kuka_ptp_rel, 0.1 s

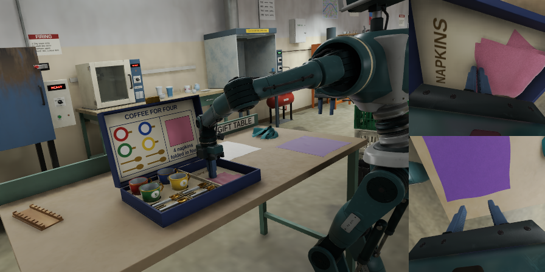R joints 109 76 -120 123 -89 73 -42, 360 -305 144, 1 10 -99, 100 -4 1, 50. L joints 74 65 -98 85 -94 70 -70, 446 417 23, -5 0 -100, -100 2 5, 5. Torso joints 419. Base. Camera -376 1125 449, 75 -62 -24, -66 -75 -10

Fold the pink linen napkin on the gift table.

L: PTP_REL {A1 0.19, A2 0.18, A3 0.13, A4 0.29, A5 -0.10, A6 0.04, A7 0.12}
L: GRIP(3.0)
